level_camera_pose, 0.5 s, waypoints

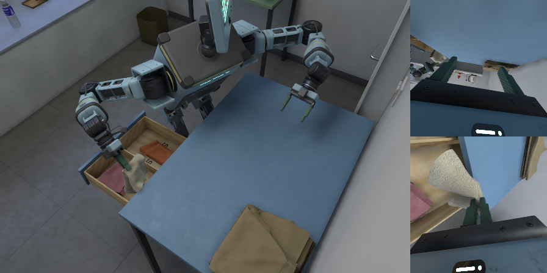R -348 1084 729, 54 70 -48, 60 -71 -36, 8. L 353 1026 960, -53 61 -59, 74 -1 -67, 90. Base. Camera 1962, -2 77 63, 100 3 0
R413771432554570452560429464008 L588757490447561441574499433090 B500500500

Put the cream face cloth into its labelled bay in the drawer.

R413780432557567452557426465004
